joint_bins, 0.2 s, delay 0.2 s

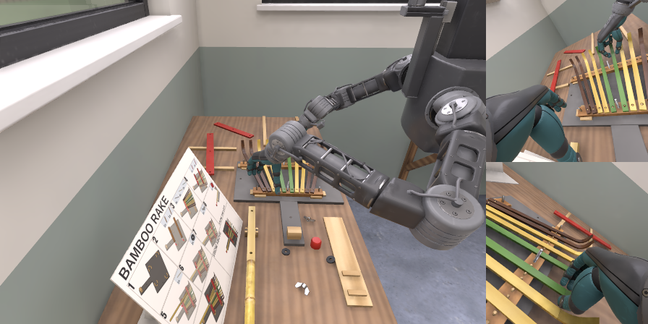R joints 48 32 -66 118 24 -88 63, 483 -45 27, 0 0 -100, 99 12 0, 17, tips 15 31 124, 23 62 125, 7 63 125, -10 40 61. L joints 46 68 -41 106 90 -66 -21, 529 303 121, 0 0 -100, -65 76 0, 96, tips 15 12 123, 21 -106 124, 4 -106 125, -13 -107 122. Torso joints 277. Base. Camera 447 1032 650, 18 -83 -54, -98 -21 0

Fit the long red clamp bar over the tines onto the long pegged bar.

129 128 130 129 130 125 127 46 128 128 128 128 128 128 128 128 128 128 128 129 128 128 128 128 128 128 128 255 128 128 128 128 128 128 128 128 128 128 128 128 128 128 128 128
